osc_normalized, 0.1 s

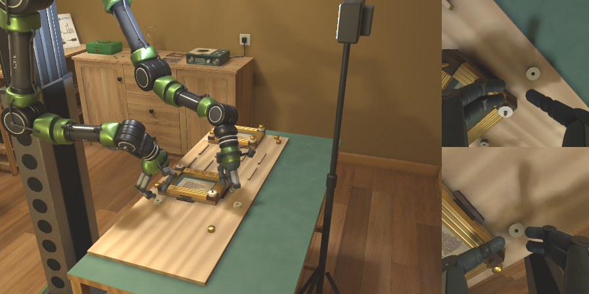R 380 -159 863, 0 0 -100, -59 -81 0, 28, tips 0 -23 130, 12 22 131, -12 22 131. L 601 -99 880, -2 1 -100, 55 -83 -1, 28, tips 0 23 129, 12 -22 130, -12 -22 131. Camera 888 -1212 1572, -25 87 -43, 96 27 -1

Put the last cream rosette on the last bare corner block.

[0.000, 0.000, 0.000, 0.000, 0.000, 0.000, 0.56, 0.000, 0.000, 0.000, 0.000, 0.000, 0.000, 0.000, 0.000, 0.000, 0.021, -0.014, -0.026, 0.000, 0.000, 0.000, 0.56, 0.000, 0.000, 0.000, 0.000, 0.000, 0.000, 0.000, 0.000, 0.000]
